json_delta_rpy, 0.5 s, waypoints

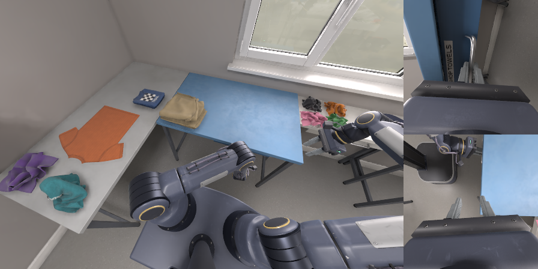R 479 -361 991, -3 34 -94, 100 10 0, 43. L 543 -108 691, 91 1 -40, -40 0 -91, 10. Base. Camera 39 20 1555, 53 18 -83, 32 -95 0

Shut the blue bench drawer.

{"right": {"position": {"x": 0.3, "y": 0.0, "z": -0.1}}, "left": {"position": {"x": 1.7, "y": -0.5, "z": -0.9}, "rotation": {"roll": 0.0, "pitch": 0.1, "yaw": -0.1}, "grip": 0.22}}
